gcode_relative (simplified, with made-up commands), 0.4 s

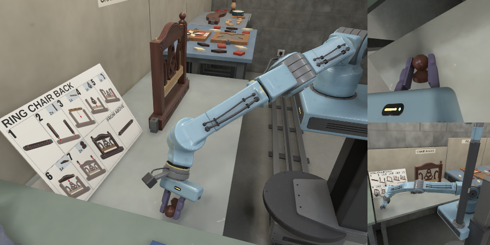R 541 630 36, 14 49 -86, 97 -25 1, 29. Base. Camera 386 1045 573, 22 -82 -53, -96 -27 1

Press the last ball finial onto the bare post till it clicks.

G91 G1 X22.8 Y-44.9 Z56.6 A8.5 B-4.9 C-2.4 S0.9
